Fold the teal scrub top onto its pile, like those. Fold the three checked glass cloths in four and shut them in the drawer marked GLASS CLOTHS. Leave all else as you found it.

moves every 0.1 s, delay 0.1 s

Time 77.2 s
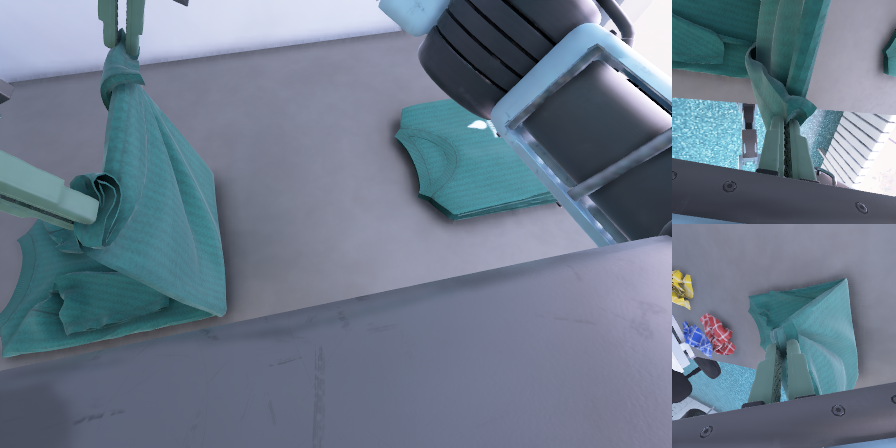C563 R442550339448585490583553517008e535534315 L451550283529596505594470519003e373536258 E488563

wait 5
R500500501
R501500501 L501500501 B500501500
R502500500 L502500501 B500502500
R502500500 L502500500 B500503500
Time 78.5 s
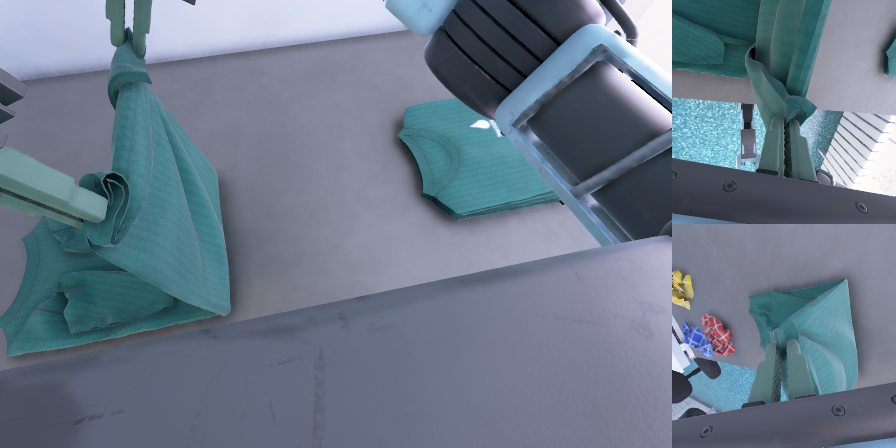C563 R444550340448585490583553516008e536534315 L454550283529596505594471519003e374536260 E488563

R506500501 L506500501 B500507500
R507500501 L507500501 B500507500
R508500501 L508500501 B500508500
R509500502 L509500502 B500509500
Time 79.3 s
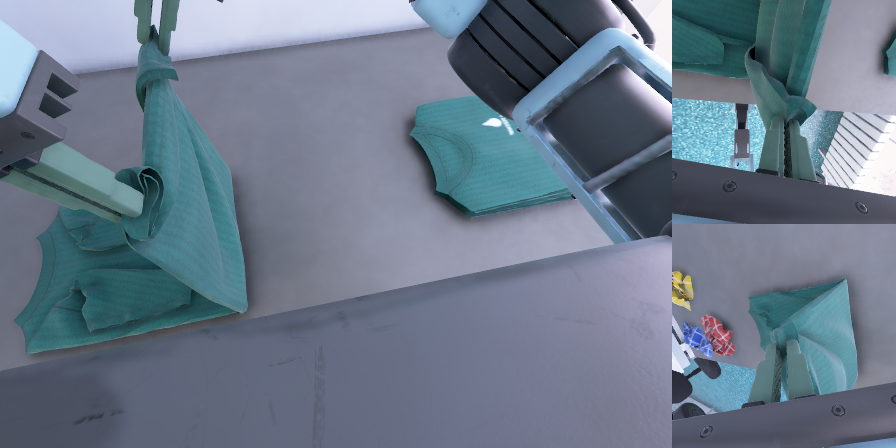C563 R452550341448585490583553517008e543537317 L461550285529596505594471519003e379535266 E488563

R511499501 L512499501e508495509 B500512500
R512500502 L512500502e509495509 B500513500
R513500503 L513500503e508497509 B500513500
R513500503 L513500502 B500513500
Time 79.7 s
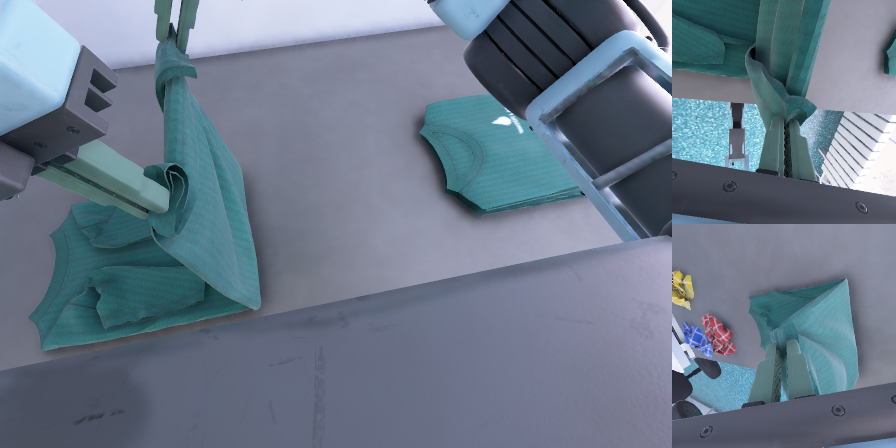C563 R456550342448585490583553516008e547538319 L466550286529596505594471519003e383533270 E488563

R514500503 L513500502 B500514500
R514500503 L514500503 B501515499
R514500503 L514500503 B501515499
R514500503e514500502 L515500503 B500515500
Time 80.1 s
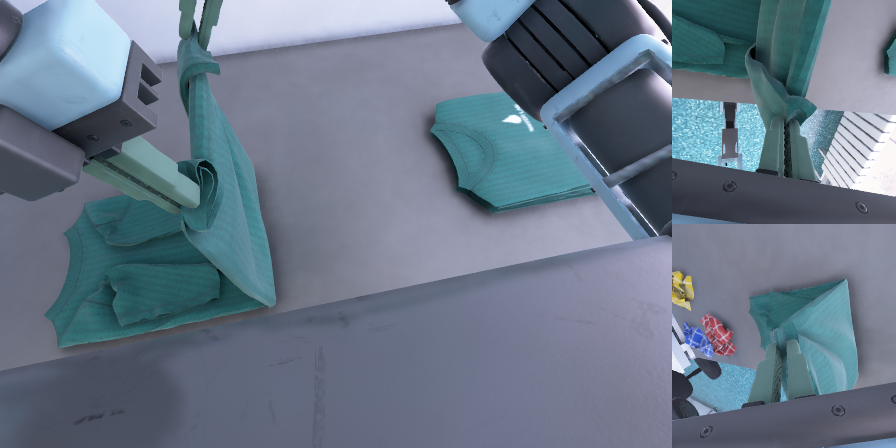C563 R462550343448585490583553517008e553539320 L472550287529596505594471519003e388532274 E488563

R515500503 L516500502 B500516500
R515499502 L516499502 B500516500
R515500503 L515500503 B500516500
R516500503 L515500503 B500517500
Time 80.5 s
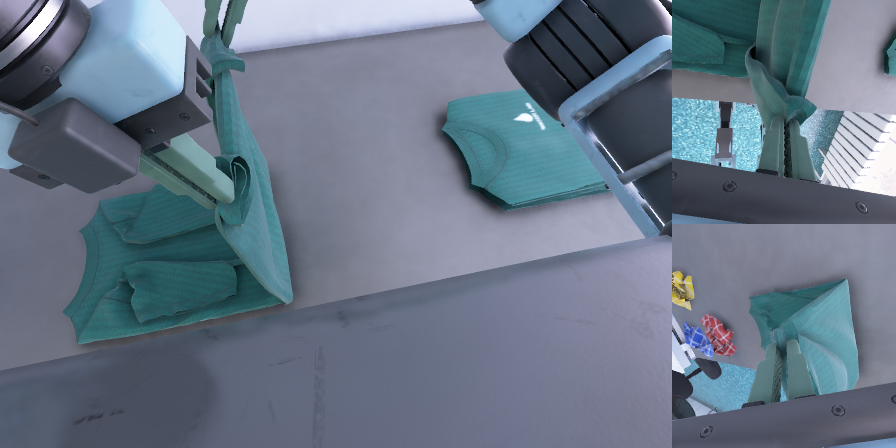C563 R470550344448585490583553517008e559540321 L479550288529596505594471519003e394531280 E488563

R517500503 L516500503 B501517500
R516500503 L516500503 B501517499
R515500503 L516500503 B500517499
R516500503 L516500503 B500517500
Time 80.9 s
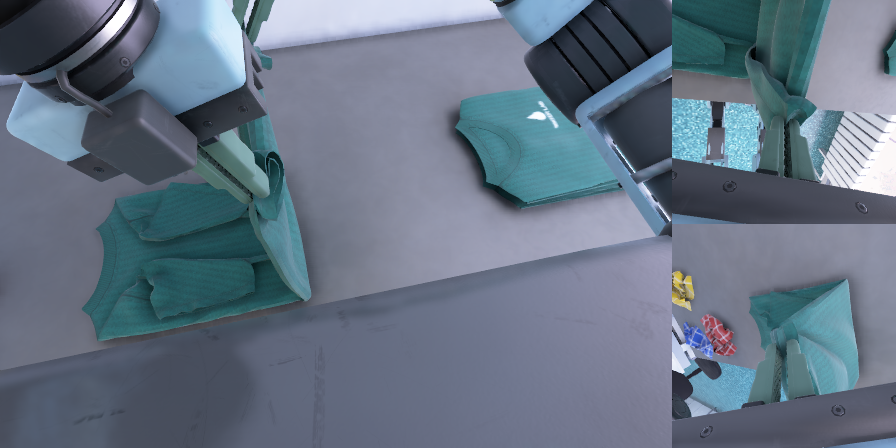C563 R477550345448585490583553516008e565542320 L486550290529596505594471519003e401529284 E488563

R516500503 L517499502 B500517500
R517500504 L517500503 B500517500
R516500503 L516500503 B501517500
R516500503 L516500503 B501517500
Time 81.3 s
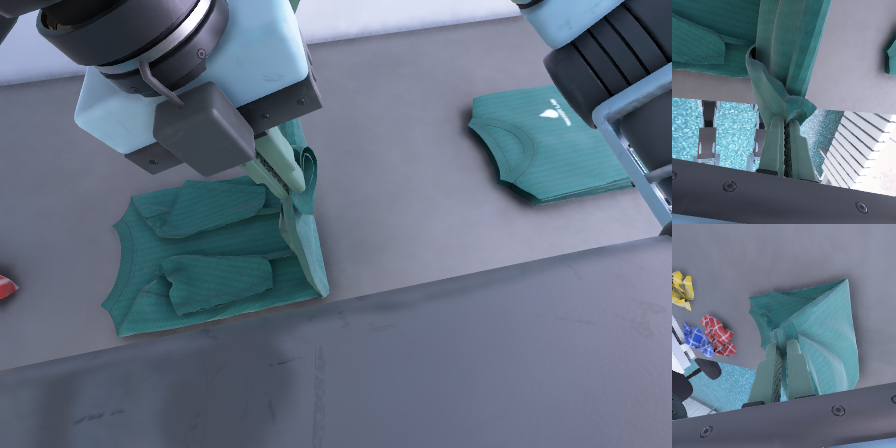C563 R484550347448585490583553517008e571543321 L494550291529596505594471519003e407528288 E488563

R516500503 L516500503 B500517499
R516500503 L516500503 B500517499
R516499503 L516499502 B500517500
R516500504 L515500503500499500500 B500517500
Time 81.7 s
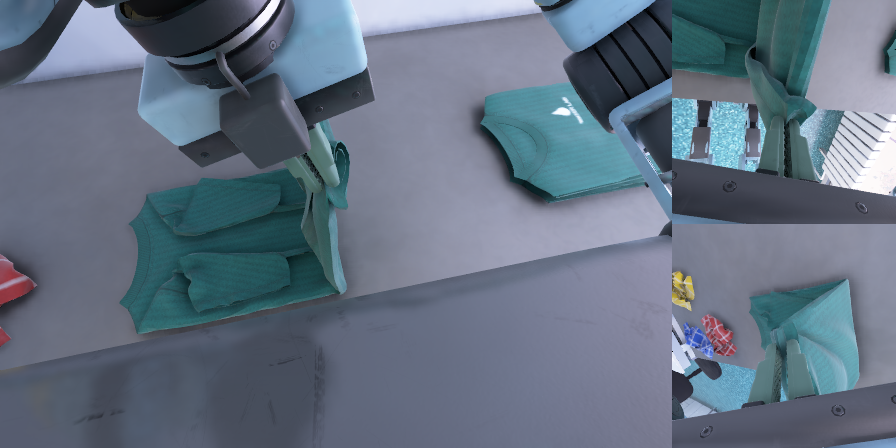C563 R490550348448585490583553517008e575544320 L500550292529596505594471519003e413527290 E488563

R515500503e512498499 L515500503 B501516500
R515500503 L515500503 B501515500
R515500503 L516500503 B500515500
R514500503 L515500502 B500515499
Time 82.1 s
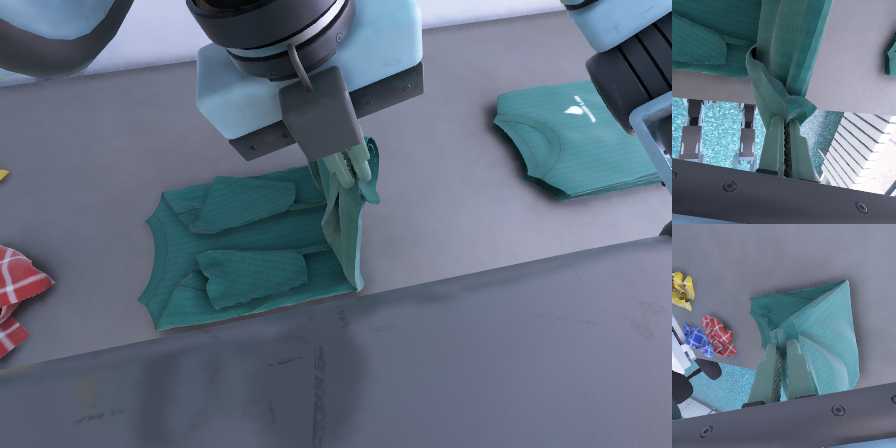C563 R498550349448585490583553517008e581544319 L508550293529596505594471520003e420526292 E488563

R513499502 L514500502 B500515499
R514500502 L513500503 B500515500
R513501503 L513500503 B500514500
R513500503 L513500502 B501513500
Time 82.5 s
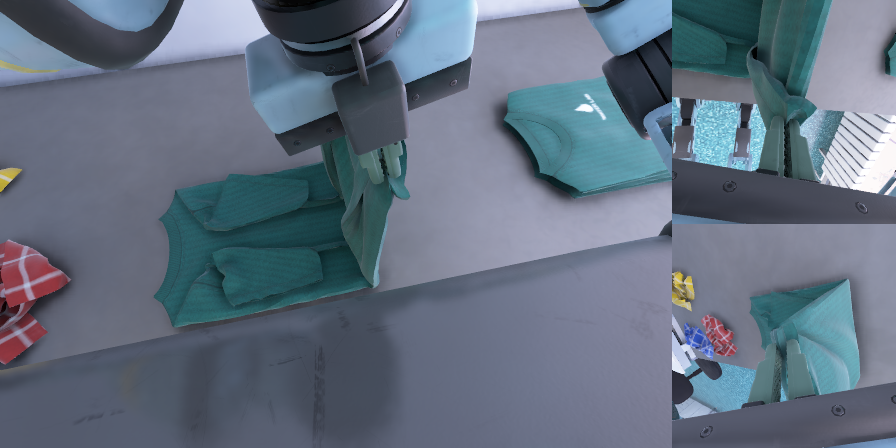C563 R504550350448585490583553517008e586545318 L514550295529596505594471520003e426525294 E488563

R512500502 L512500502 B501513500
R511500502 L511500502 B500512500
R510500502 L511500502 B500511500
R511499502 L511500501 B500511500
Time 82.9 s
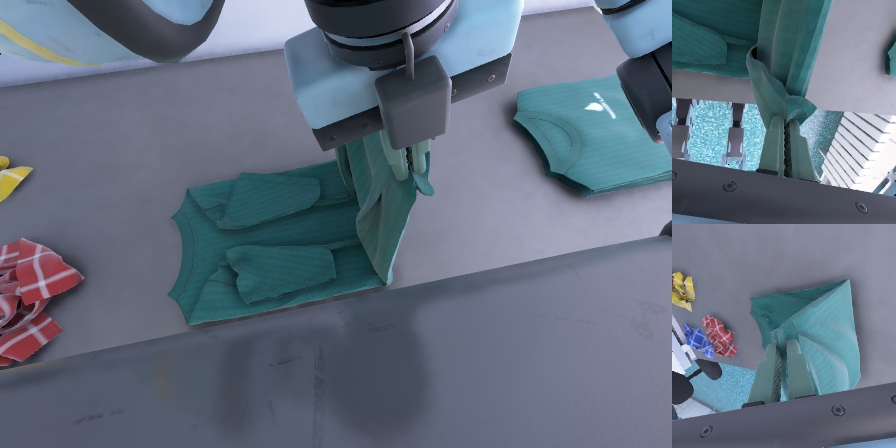C563 R509550351448585490583553517008e589545317 L519550295529596505594471520003e431524294 E488563

R510500502 L510500502 B500510500
R509501502 L509500502 B500510500
R509500502 L508500502 B500509500
R508499502 L508500501 B500508499
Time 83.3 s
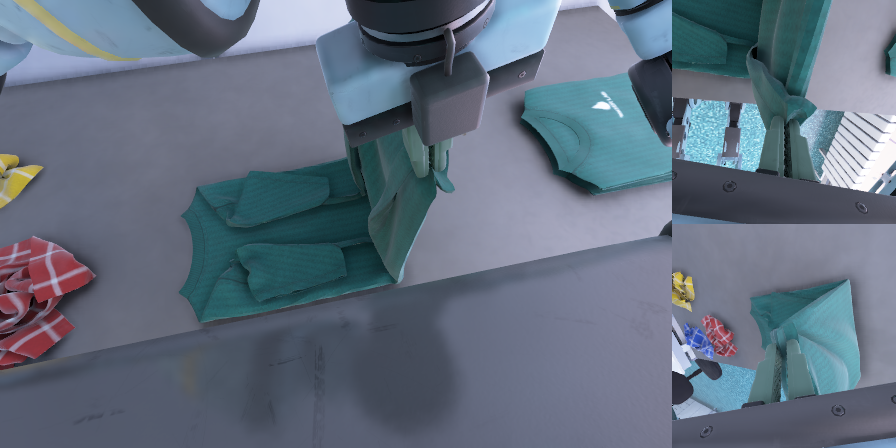C563 R513550352448585490583553517008e592545316 L523550296529596505594471520003e435524295 E488563

R507500501 L507499501 B500507499
R506500501 L507499501 B500507500
R505500501 L506500501 B500506500
R505500501 L504500501 B500505500
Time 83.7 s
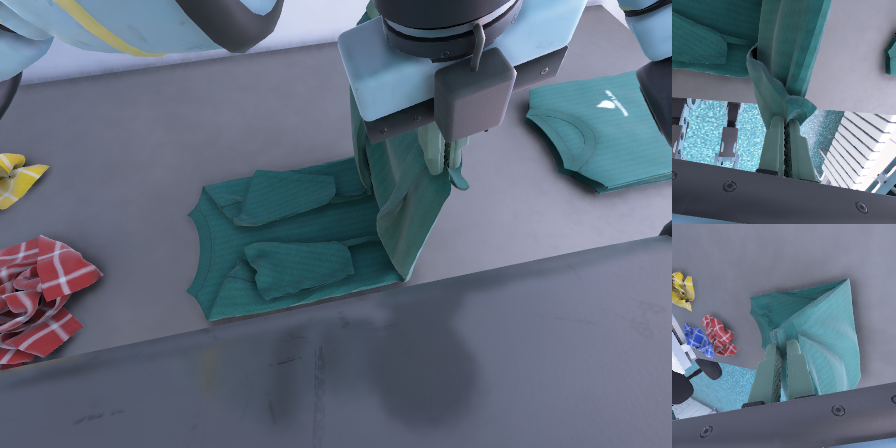C563 R516550353448585490583553517008e593545316 L526550297529596505594471520003e438523295 E488563

R505500501 L504500501 B500504500
R504500501 L504500501 B501504500
R502500501 L503500500 B501503500
R501500501 L502500500 B500502500
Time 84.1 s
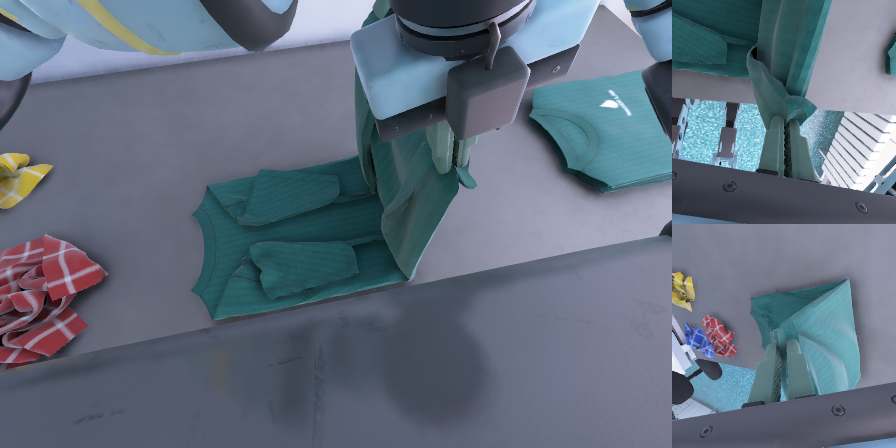C563 R518550353448585490583553517008e594545316 L527550297529596505594471520003e439523295 E488563

hold
hold
hold
hold
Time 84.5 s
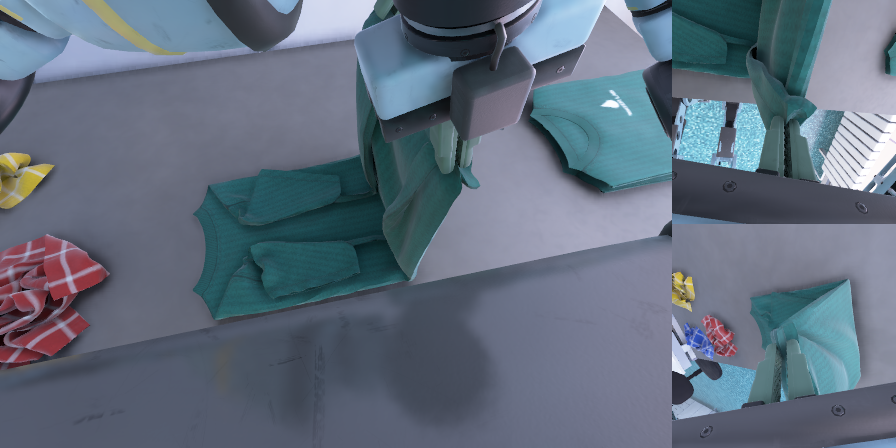C563 R518550353448585490583553517008e594545316 L528550297529596505594471520003e439523295 E488563

R500500500
hold
hold
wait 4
R491508498 L491508498
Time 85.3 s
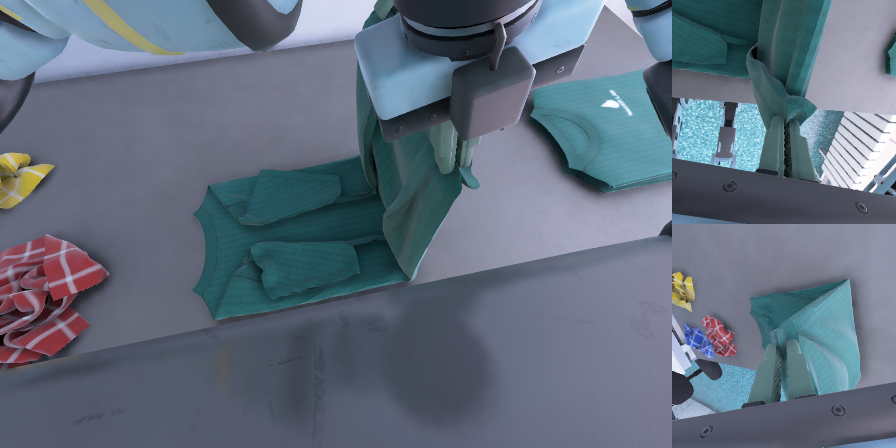C563 R518550353448585490583553517008e594545316 L528550297529596505594471520003e439523295 E488563

R481517496500500499500 L482517496500500499500
R476520495 L478520495
R477519495500500499500 L477520495500500499500
R478519495 L479519495
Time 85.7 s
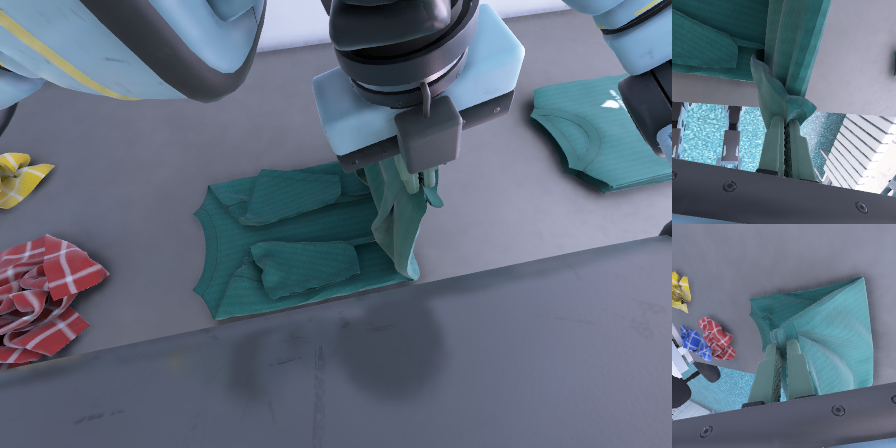C563 R509558351449586490584552517008e590549316 L519558295530595506593469520003e429530295 E488563

R478520495 L479519495
R478520495500500499500 L479520495500500499500
R479520496 L478520495
R478519495501500499500 L478520496
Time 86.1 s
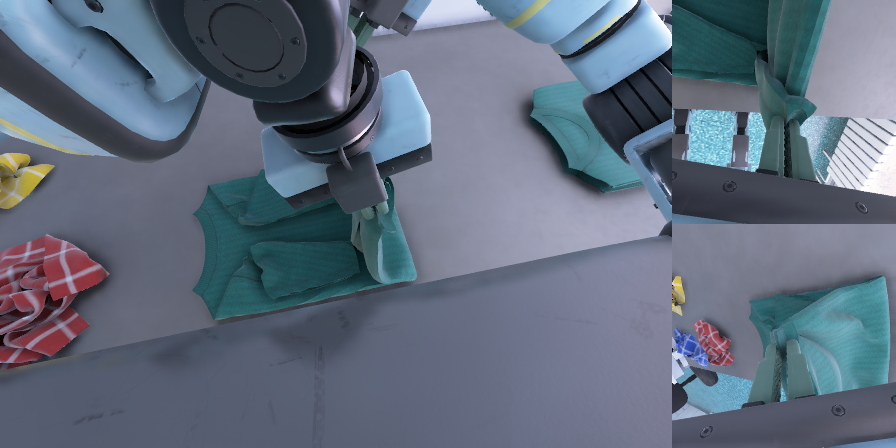C563 R499567349451586490585550517008e584554317 L509567293531595506593468520003e418537292 E488563

R479519495 L479519495500500499500
R479519495 L480519495
R479520496500500499500 L479520495
R478520496 L479520496501500499500
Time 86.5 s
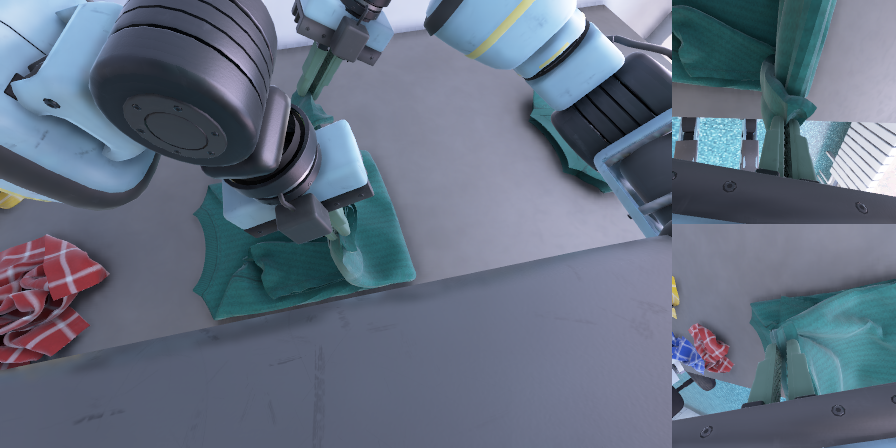C563 R491575347452587491585549517008e579557317 L501574291532594506592467520003e411542289 E488563

R478519495500499499500 L479520496
R479520495 L479520495500500499500
R479519496501500499500 L479519495500500499500e474512482
R479520495 L479520495500500498500e474510480
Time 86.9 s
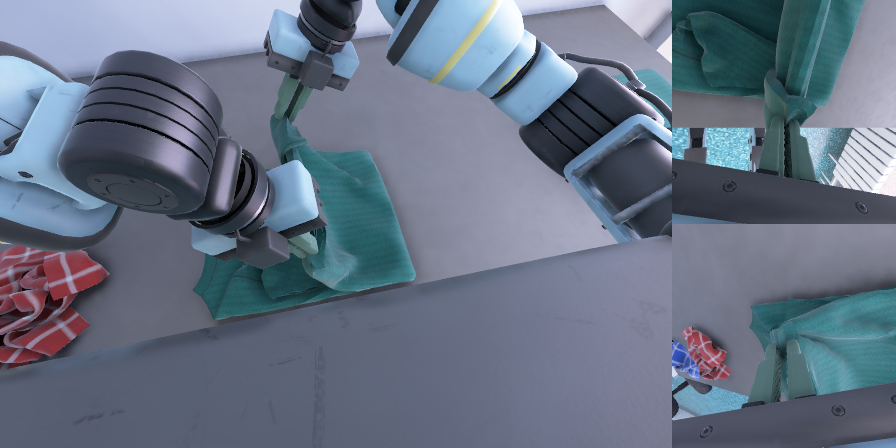C563 R480585345454588490586547518008e570561317 L491585289534594507592465519003e397550281 E488563

R479519495500500498500e484503499 L479520496
R480520496500500498500 L479520495500501499500
R479519496501500499500 L479519496501500498500
R479521495501500498500 L479520495
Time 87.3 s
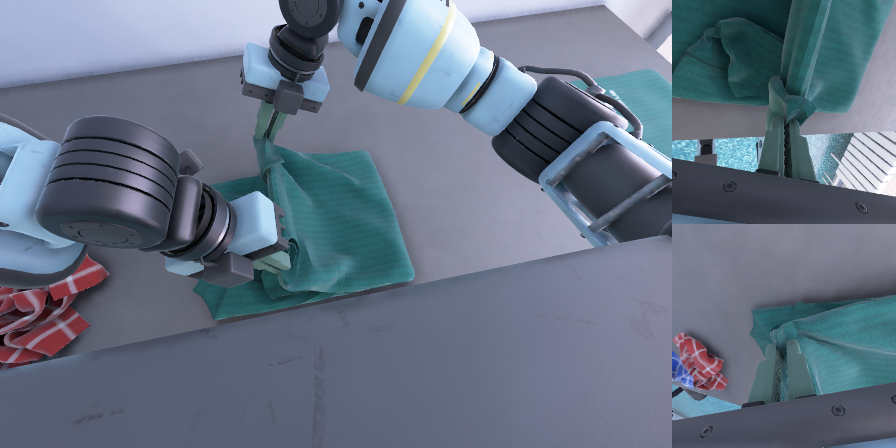C563 R471593343456589491587545518008e562563316 L481593287537593507591463519003e386555271 E488563

R479519496 L479520495500500499500
R479520495500501499500 L480520495500500498500
R480520496500501498500 L479520496500500498500
R479519495501500498500 L479520496501500498500
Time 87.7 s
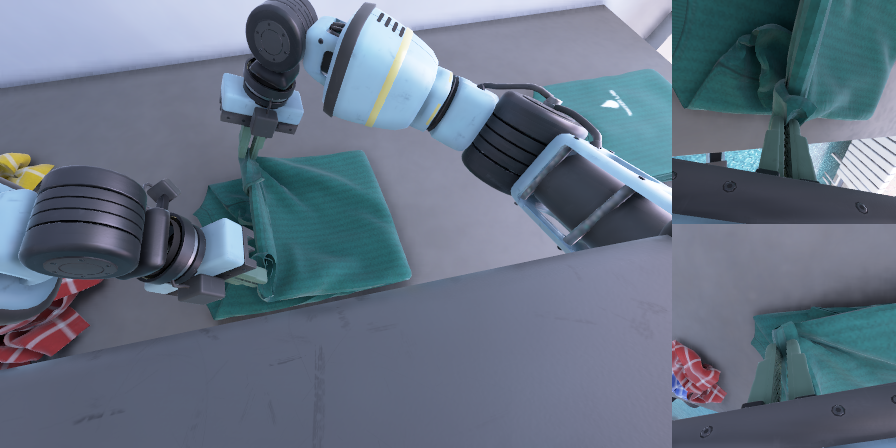C563 R462602341458590491589543518008e553565314 L472602285539592508590460519003e377559259 E488563

R479519495 L479520495
R479520495501500499500 L479520495500500499500
R480521496500500498500 L480520496500500498500
R479520496500500498500 L480520496
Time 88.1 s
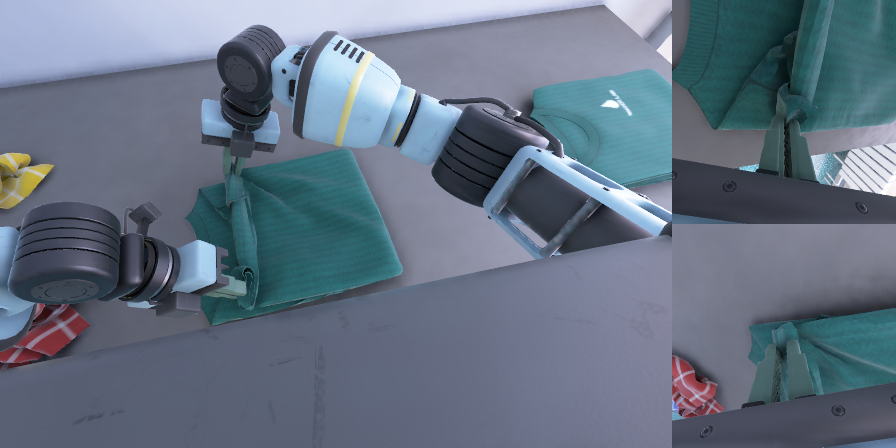C563 R452611339461592492590540518008e543567311 L463611283541591508589458519003e371560246 E488563

R481518496 L480519496500500499500
R489511497 L488512497500500499500
R497504499501500500500
L500500500
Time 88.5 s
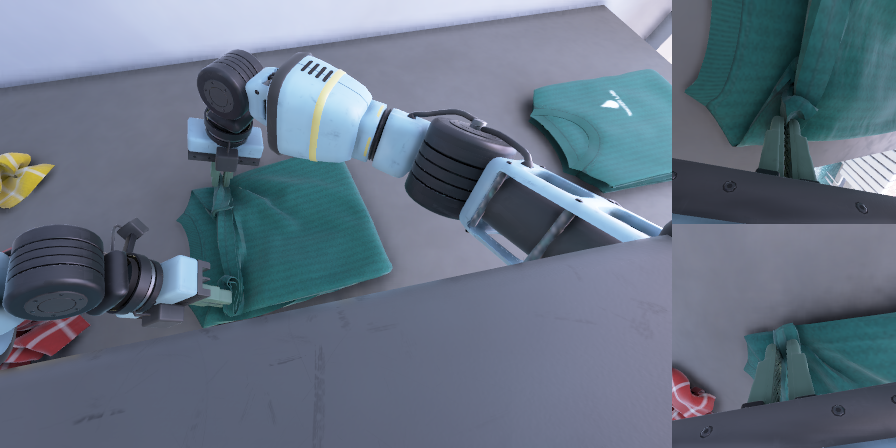C563 R447616338462592492590539518008e537568309 L458617282543590508588456519003e368560239 E488563

R500500501
hold
hold
hold
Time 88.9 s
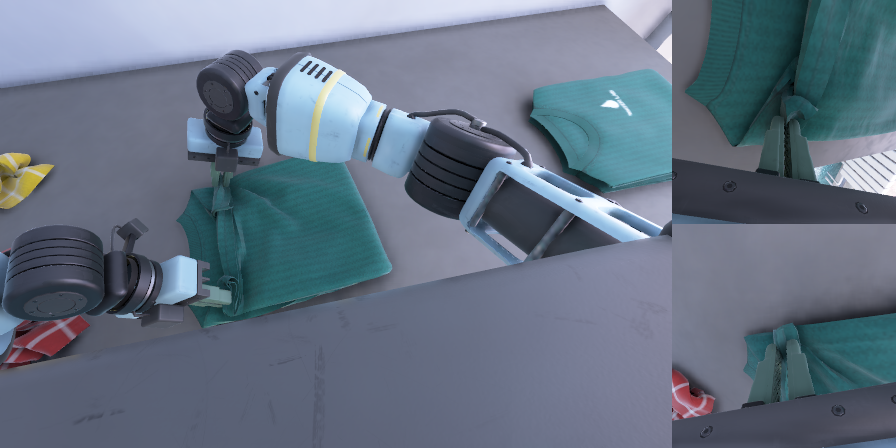C563 R447616338462592492590539519008e537568309 L458617282543590508588457519003e368560239 E488563

hold
R511489503 L512489503500500501500
R522478506500500501500e524493512 L524477506500500502500e512499533
R526473508 L529473507500501503500
R526474507499500501500 L528473507
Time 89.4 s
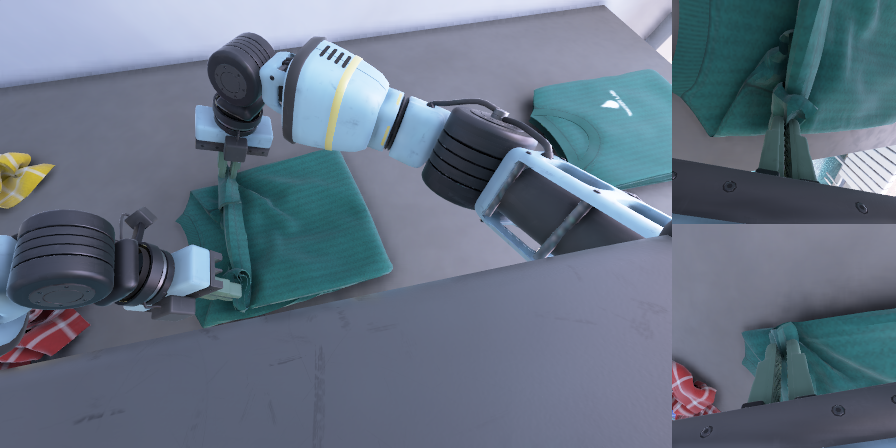C563 R453610340461592493590540518008e543566311 L464610284541591509589459518003e370560246 E488563

R524473506499500501500 L527473507499500502500
R524473506499500501500 L526473507499500502500
R525472507499500501500 L527472507500500502500
R524473507500500501500 L527472507500500502500
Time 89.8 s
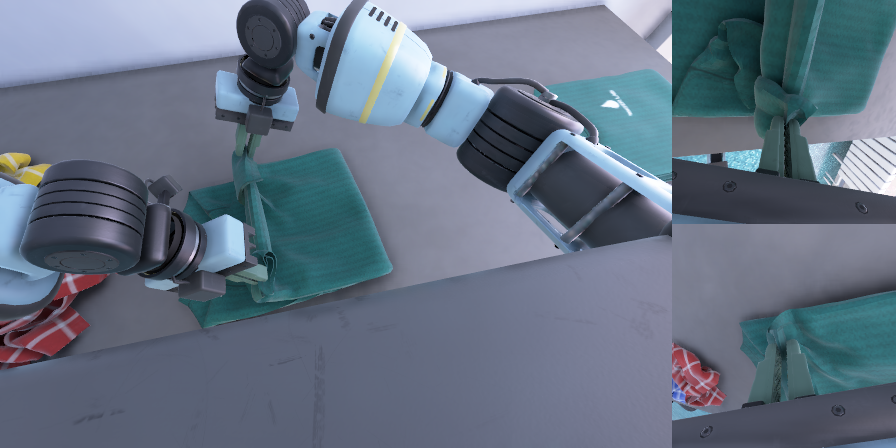C563 R464598343459591492589541518008e554563315 L476598287537592507591462518003e380558263 E488563

R523472506500499501500 L526472507500500502500
R524472506499499501500 L525472507500500502500e529481530
R523472507499500501500 L525472507500500502500e530478528
R523472507500500501500e519486504 L526472508499500502500
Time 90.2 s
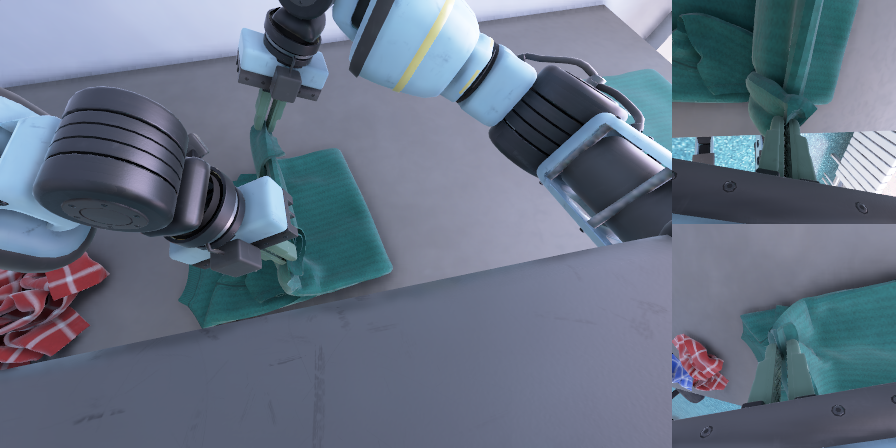C563 R476584346458590491588543518008e564558318 L489584290534594508592465518003e396549280 E488563

R523471507500500501500 L526471507
R523471506499500501500 L525471507500500501500
R522472506499500501500 L525471507
R522471506500500501500 L524471508500500501500
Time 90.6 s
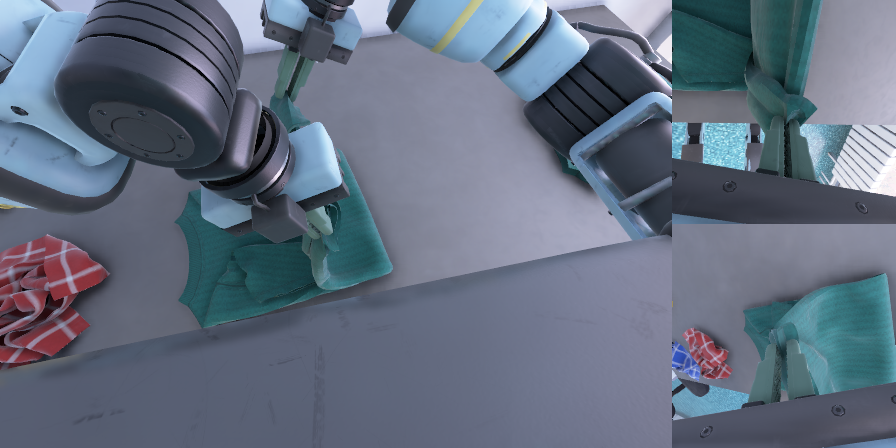C563 R486571349456589491588545518008e572553319 L500571293532594507593467519003e409540288 E488563

R522470506500500501500 L524471508
R521470506499500501500 L524470507500500501500
R521470507500500501500 L524470507
R521470506500500501500 L524470508500500501500
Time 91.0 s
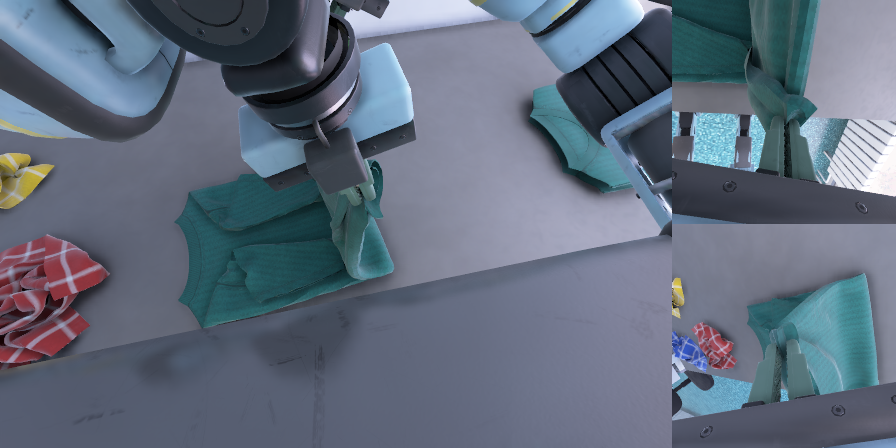C563 R496558351454589491587546518008e577547320 L511558296531595506593469519003e421531293 E488563

R521469506 L524470508
R520472506500500501500 L522471507500500501500
R512483503 L513483504
R504494501 L504495501
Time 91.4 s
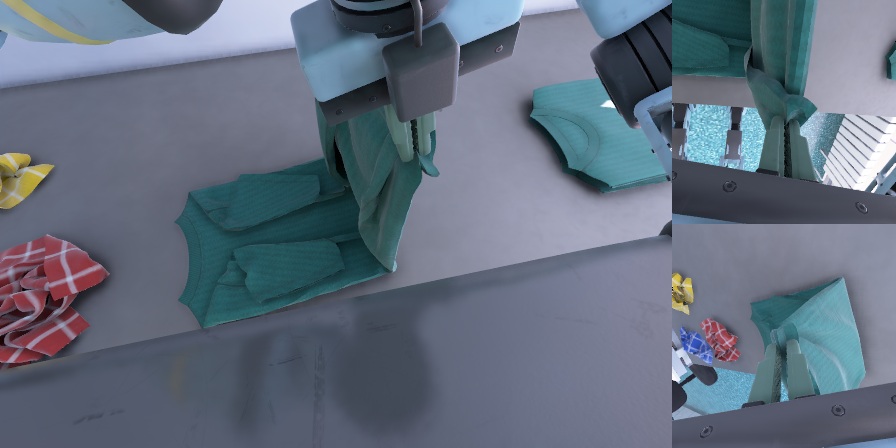C563 R504547353453588491586548518008e580541320 L520547299529596506594470519003e432523294 E488563

hold
hold
L500500500
hold
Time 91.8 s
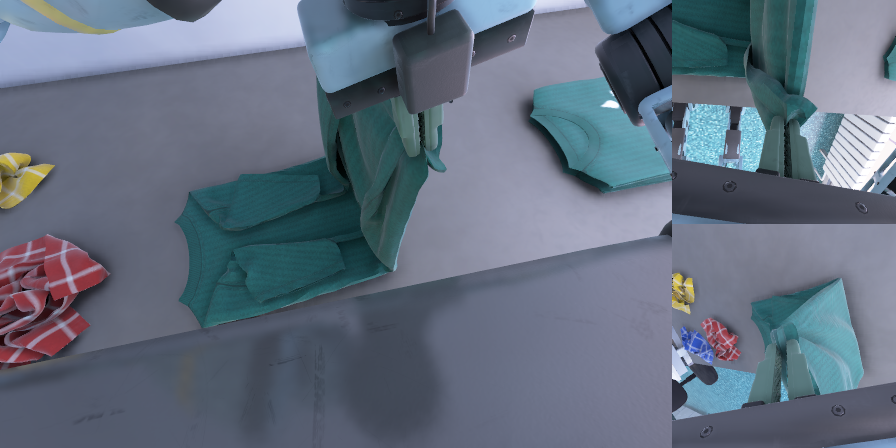C563 R504547353453588491586548518008e580541320 L520547299529595506594470519003e432523294 E488563

hold
hold
hold
hold
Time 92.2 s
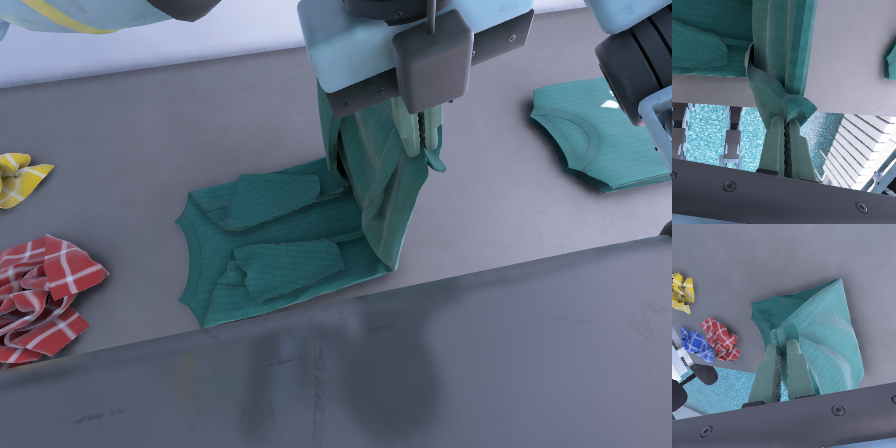C563 R504547353453588491586548518008e580541320 L520547299529595506594470519003e432523294 E488563

hold
R494511498499500500500e500503500 L490498498
R488521497 L480497495
R485524496 L476501494
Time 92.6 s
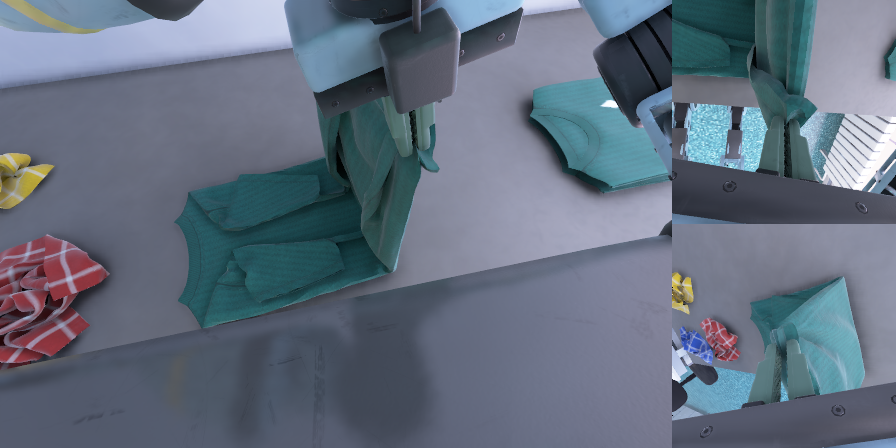C563 R501551353453588490586548517008e580543320 L515546298529595506593470519003e428523294 E488563

R484521495 L478506495
R485521495 L480511494500500499500
R484521494500500499500 L481515494e478511495
R482521494 L481518495e477511494
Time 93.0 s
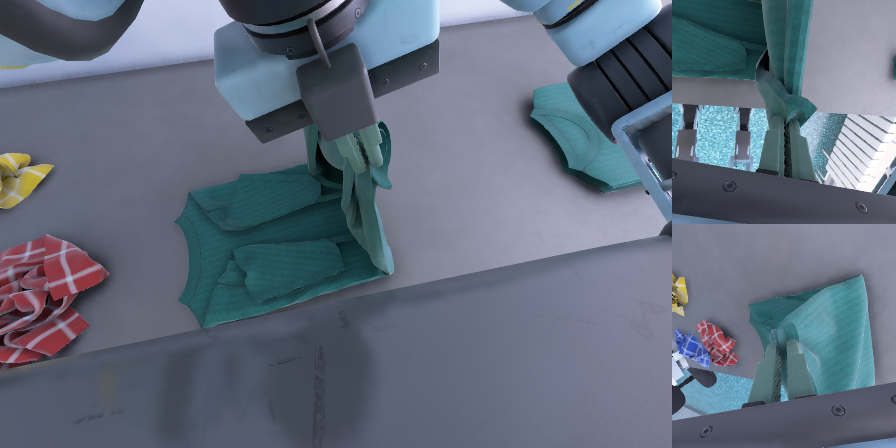C563 R494561350454588490586547517008e577548319 L506550295531595507593469519003e418527292 E488563

R482519494501500499500 L481521494
R482518494 L482524494500500499500
R482519494500500499500 L483525494
R482519495 L483526495
